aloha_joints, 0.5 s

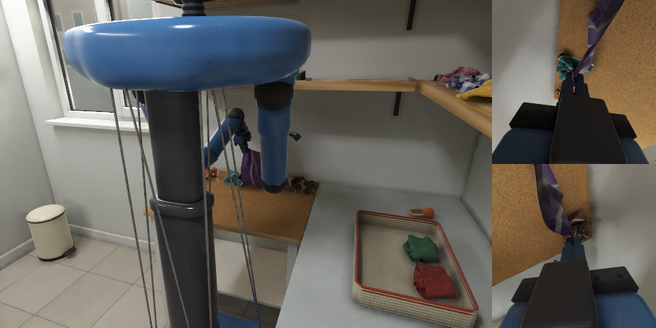R joints -12 15 116 -6 -102 -81, 576 -133 1008, 49 1 -87, 87 0 49, 3. L joints -22 18 111 -11 -102 -73, 577 57 1007, 49 0 -87, -87 0 -49, 9. Torso joints 698. Base. Camera -774 -432 1460, 88 32 -35, 33 -94 -2
[-0.388, 0.321, 1.936, -0.191, -1.773, -1.271, 0.09, -0.207, 0.266, 2.023, -0.099, -1.781, -1.408, 0.03, 0.698, 0.000, 0.000, 0.000]

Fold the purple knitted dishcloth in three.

[-0.403, 0.293, 2.082, -0.235, -1.780, -1.296, 0.06, -0.205, 0.239, 2.167, -0.117, -1.785, -1.424, 0.06, 0.698, 0.000, 0.000, 0.000]
